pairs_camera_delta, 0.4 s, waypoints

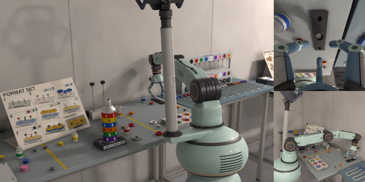R 154 32 2224, 12 99 8, 99 -12 -2, 60, tips 0 -38 140, 32 19 140, -33 19 140. Base. Camera 1539, -2 -96 -27

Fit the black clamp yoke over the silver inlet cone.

position x=+1 y=+37 z=+10 rotation rx=+0.2 ry=-0.3 rz=-0.4 grip=-4 thumb thumb_x=+0 thumb_y=+3 thumb_z=-2 index index_x=-2 index_y=-1 index_z=-2 middle middle_x=+2 middle_y=-2 middle_z=-2 | base forward=+0 left=+0 turn_left=+0.0
